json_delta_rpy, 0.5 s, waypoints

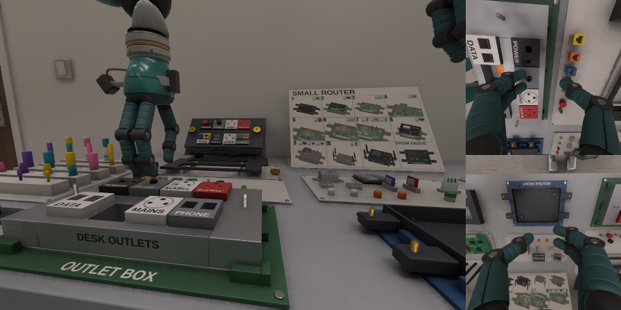R 414 -231 216, 0 0 -100, 0 100 0, 30, tips 0 -24 146, 12 23 147, -12 23 147. L 472 164 78, 3 0 -100, 100 -4 3, 53, tips 0 35 145, 12 -36 148, -12 -35 148. Base. Camera 184 10 132, 98 11 -16, 11 -99 0

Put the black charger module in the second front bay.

{"right": {"position": {"x": 0.0, "y": 0.2, "z": -0.1}, "thumb": {"thumb_x": 0.0, "thumb_y": -0.3, "thumb_z": 0.1}, "index": {"index_x": 0.0, "index_y": -0.4, "index_z": 0.3}, "middle": {"middle_x": 0.0, "middle_y": -0.4, "middle_z": 0.3}}, "left": {"position": {"x": 141.4, "y": 107.1, "z": 0.9}, "rotation": {"roll": -0.3, "pitch": 2.5, "yaw": -2.0}, "thumb": {"thumb_x": 0.0, "thumb_y": 0.4, "thumb_z": 0.0}, "index": {"index_x": 0.0, "index_y": 1.9, "index_z": -1.2}, "middle": {"middle_x": 0.0, "middle_y": 0.4, "middle_z": -1.1}}, "base": {"forward": -0.2, "left": 0.2, "turn_left": 0.0}}
